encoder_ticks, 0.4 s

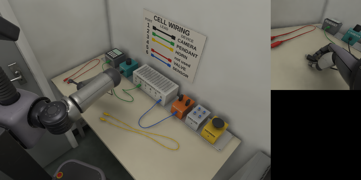R joints 94 25 49 107 16 45 -28, 505 45 12, 11 52 -85, 98 -21 0, 11, tips 13 23 104, 13 57 105, 5 37 62, -8 33 55. Torso joints 768. Base. Camera -207 -567 905, 65 23 -72, 33 -94 -1
3118,2332,2607,3261,2234,2560,1730,11,13,23,104,13,57,105,5,37,62,-8,33,55,768,0,0,2048

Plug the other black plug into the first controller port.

3117,2331,2607,3259,2234,2559,1731,2,13,30,105,13,49,106,5,37,62,-8,33,56,768,0,0,2048
